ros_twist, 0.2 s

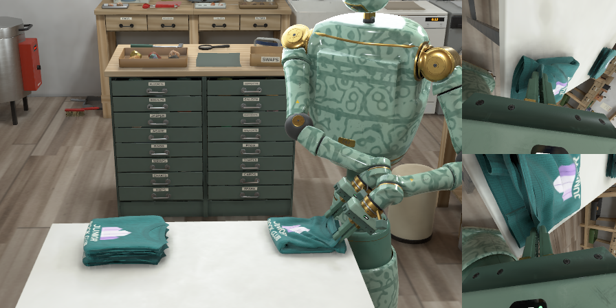R 312 32 821, 39 -55 -74, 42 -61 67, 4. L 425 114 821, 38 -54 -75, 43 -61 66, 4. Base. Camera 2039 790 1803, -77 -51 -38, -55 83 1

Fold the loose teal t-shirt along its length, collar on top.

right_twist: {linear: {x: 0.000, y: 0.000, z: 0.000}, angular: {x: 0.00, y: 0.00, z: 0.00}}
right_gripper: {position: 0.001}
left_twist: {linear: {x: 0.000, y: 0.000, z: 0.000}, angular: {x: 0.00, y: 0.00, z: 0.00}}
left_gripper: {position: 0.002}
cmd_vel: {linear: {x: 0.000, y: 0.000}, angular: {z: 0.00}}
